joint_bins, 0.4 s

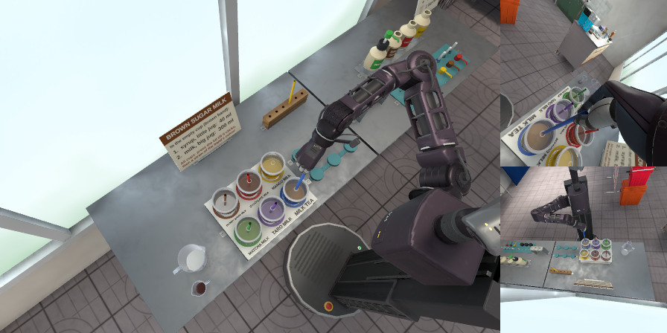R joints 113 45 -103 121 114 -49 -15, 393 -25 364, 0 0 -100, 10 99 0, 0, tips 13 32 105, 13 47 106, 6 37 56, -8 35 50, -18 34 46. Torso joints 741. Base. Camera 362 353 1186, 20 -32 -93, -82 -57 2

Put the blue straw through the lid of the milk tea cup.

123 128 125 131 121 132 130 1 128 128 128 128 128 128 128 128 128 128 128 128 128 128 128 128 128 128 128
